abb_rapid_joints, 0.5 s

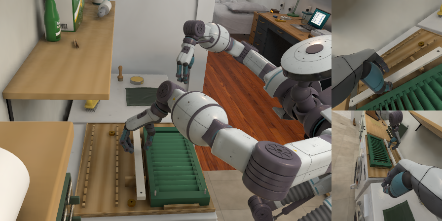R joints 93 88 -31 118 116 -79 -22, 553 -400 191, 0 -1 -100, 57 82 -1, 0, tips 22 51 153, 34 64 155, 9 63 154. L joints 141 35 -96 105 69 -78 72, 795 37 105, -4 0 -100, -100 1 4, 36, tips 21 -30 153, 30 -86 155, 5 -86 154. Torso joints 269. Base. Camera 873 1059 825, -14 -87 -48, -99 12 7
T_ROB_R: MoveAbsJ [93.5,88.3,-30.8,118.3,115.8,-79.3,-21.7], vmax, fine, tool0;
T_ROB_R: g_MoveTo 0.0;
T_ROB_R: Set_thumb [21.5,50.8,152.6];
T_ROB_R: Set_index [33.8,63.7,154.6];
T_ROB_R: Set_middle [8.5,63.0,153.8];
T_ROB_L: MoveAbsJ [141.3,35.4,-95.6,105.2,69.5,-77.8,71.9], vmax, fine, tool0;
T_ROB_L: g_MoveTo 35.8;
T_ROB_L: Set_thumb [21.4,-29.9,152.9];
T_ROB_L: Set_index [30.0,-86.2,154.8];
T_ROB_L: Set_middle [5.4,-86.1,154.3];
Set_torso [268.6];
Set_base [0.0,0.0,0.0];

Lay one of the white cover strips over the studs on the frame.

T_ROB_R: MoveAbsJ [93.5,88.2,-30.8,118.3,115.8,-79.4,-21.7], vmax, fine, tool0;
T_ROB_R: g_MoveTo 0.1;
T_ROB_R: Set_thumb [21.5,52.5,152.2];
T_ROB_R: Set_index [33.0,61.9,154.0];
T_ROB_R: Set_middle [9.0,63.1,153.6];
T_ROB_L: MoveAbsJ [141.0,35.5,-95.7,105.3,69.0,-77.8,72.3], vmax, fine, tool0;
T_ROB_L: g_MoveTo 36.0;
T_ROB_L: Set_thumb [21.6,-29.9,153.0];
T_ROB_L: Set_index [30.1,-86.1,154.8];
T_ROB_L: Set_middle [5.4,-86.3,154.4];
Set_base [-0.1,0.0,0.0];
